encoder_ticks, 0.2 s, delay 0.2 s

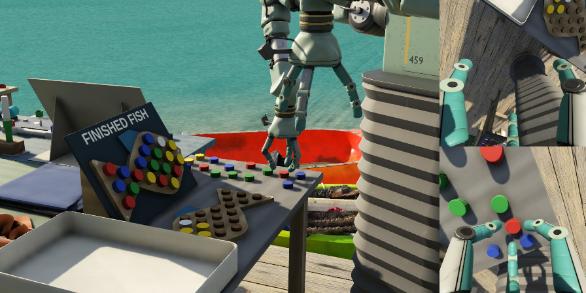R joints 12 101 -87 131 -162 38 88, 102 -471 38, 0 0 -100, -86 51 0, 44, tips 0 -30 147, 26 15 147, -26 15 146. L joints 100 13 -86 97 -119 117 -44, 453 -7 340, 0 0 -100, 0 -100 0, 142, tips 0 82 147, 71 -41 147, -71 -41 147. Torso joints 478. Base. Camera 1198 739 601, -56 -78 -30, -81 58 -1
2181,3197,1061,3537,201,2483,3044,44,0,-30,147,26,15,147,-26,15,146,3184,2194,1072,3156,697,3377,1551,142,0,82,147,71,-41,147,-71,-41,147,478,0,0,2048

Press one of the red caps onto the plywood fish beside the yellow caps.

2180,3160,1056,3505,190,2493,3052,29,0,-21,147,20,11,147,-19,11,147,3184,2194,1072,3157,697,3377,1551,142,0,82,147,71,-41,147,-71,-41,147,478,0,0,2048
